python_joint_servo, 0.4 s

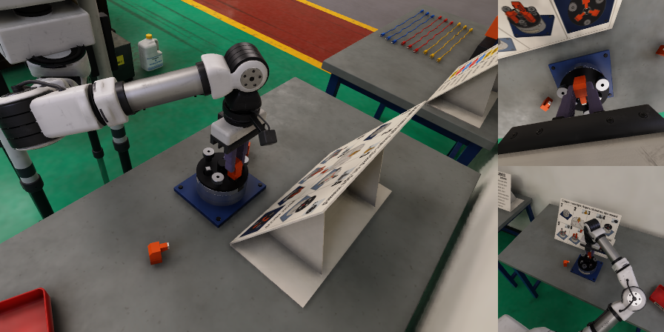R joints 33 114 -76 89 -66 103 58, 728 143 969, 1 0 -100, 7 -100 0, 21. Torso joints 466. Base. Camera 1065 -232 1467, -44 55 -71, 70 70 12
arm.servo_j([0.573, 1.984, -1.333, 1.552, -1.158, 1.791, 1.009])
arm.gripper.move(0.021)
torso.move(0.466)
base.move(0.000, 0.000, 0.000)

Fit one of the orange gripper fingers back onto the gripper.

arm.servo_j([0.577, 1.951, -1.336, 1.579, -1.185, 1.781, 1.022])
arm.gripper.move(0.010)
